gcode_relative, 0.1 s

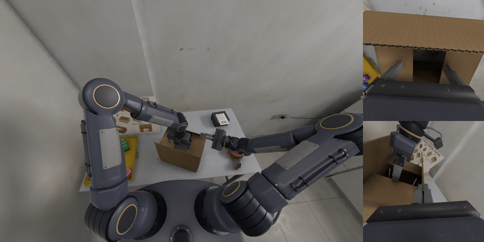R 411 -143 254, 51 81 -29, 80 -31 52, 3. L 385 -5 201, 0 1 -100, -38 -92 -1, 110. Base. Camera 47 -4 867, 61 -2 -79, -4 -100 0

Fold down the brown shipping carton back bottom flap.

T1 G91 G1 X-3.9 Y1.5 Z-2.9 A-1.2 B-3.7 C0.0 S0.3
